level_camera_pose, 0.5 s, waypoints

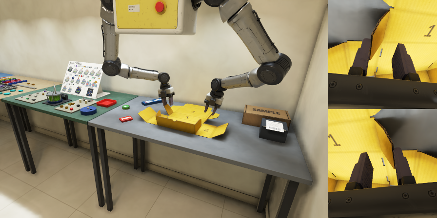R 285 426 1052, -19 98 10, 87 22 -45, 37. L 35 426 1182, 19 98 -10, 87 -22 -45, 38. Base. Camera 503, 1 37 93, 100 -2 0
R571607513481598510587522455037 L509606545519598490587478455038 B500500500

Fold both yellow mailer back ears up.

R561607518456587523577550460036 L519607540544587477577450460036
